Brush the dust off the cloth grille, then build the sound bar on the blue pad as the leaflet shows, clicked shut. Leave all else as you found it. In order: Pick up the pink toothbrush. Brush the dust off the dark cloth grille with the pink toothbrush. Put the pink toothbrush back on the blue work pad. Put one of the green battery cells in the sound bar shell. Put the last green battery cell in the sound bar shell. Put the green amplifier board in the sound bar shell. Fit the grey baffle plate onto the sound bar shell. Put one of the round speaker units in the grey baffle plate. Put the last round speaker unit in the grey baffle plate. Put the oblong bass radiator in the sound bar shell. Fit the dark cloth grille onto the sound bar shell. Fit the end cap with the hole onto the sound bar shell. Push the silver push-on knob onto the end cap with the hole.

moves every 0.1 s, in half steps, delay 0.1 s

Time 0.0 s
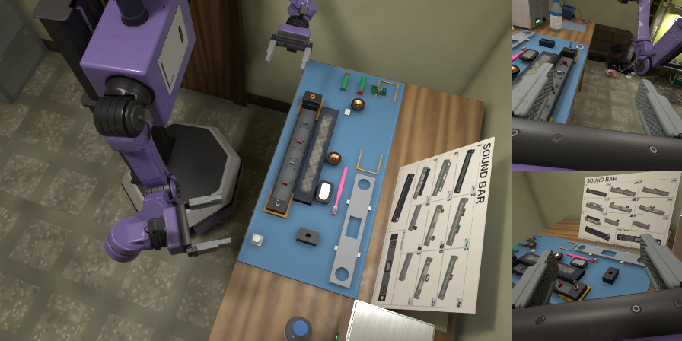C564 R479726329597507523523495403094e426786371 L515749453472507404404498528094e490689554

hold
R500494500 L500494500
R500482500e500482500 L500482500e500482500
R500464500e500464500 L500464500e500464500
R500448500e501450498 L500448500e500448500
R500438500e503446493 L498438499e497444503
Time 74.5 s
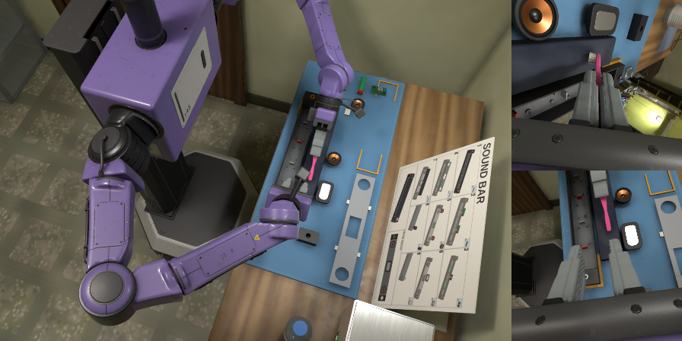C564 R520742356523569568595500469030e433689282 L535768391477564427480423439006e524713508

L500500500
hold
hold
L501494503
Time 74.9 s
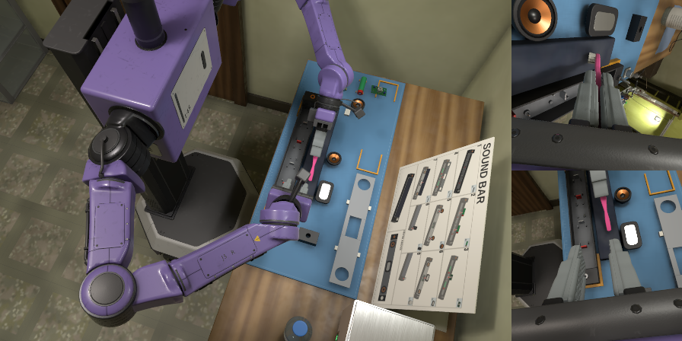C564 R520742356523569568595500469030e433689282 L535768390477564427480423439006e524713508

L504486510
L514482545
L527484587500502500500
L542488625503502499500
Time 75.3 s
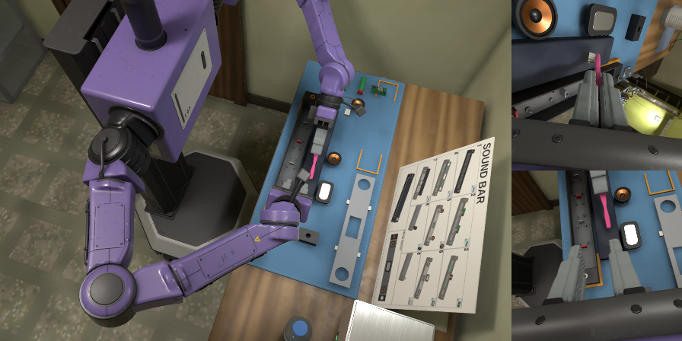C564 R520742356523569568595500468030e433689282 L536766392477564427480423439006e523712510

L548494647
L549498651
L545502644502502501500
L536510614502502501500
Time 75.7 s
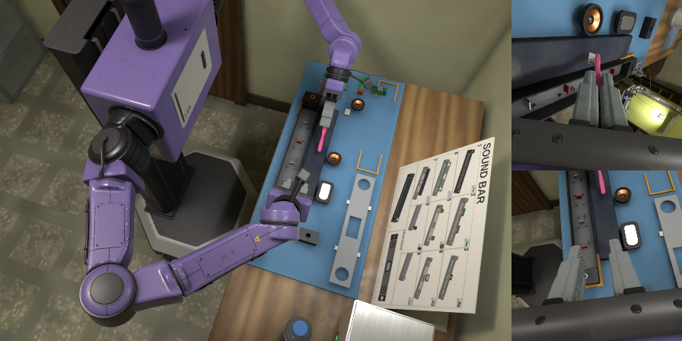C564 R520742356523569568595500469030e433689282 L544765415477565428479424438006e513707523

L528518580
L518524557
L517522550
L518516557
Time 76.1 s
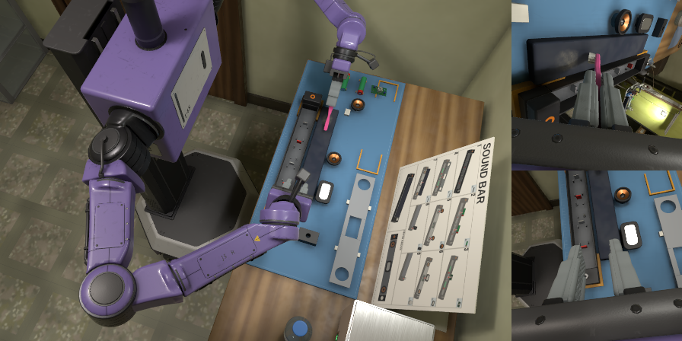C564 R520742356523569568595500468030e433689282 L550767432476565428479424438006e507704529

L522510569
L524502574
L521492565
L506484517
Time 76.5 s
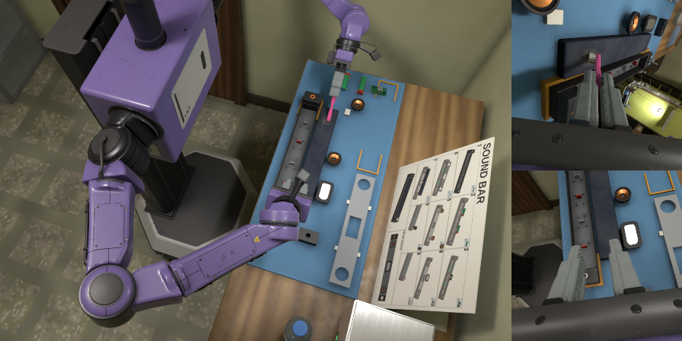C564 R520742356523569568595500468030e433689282 L553768442476564427480423440006e505703531

L487478458
L471482411
L466492398
L477506430
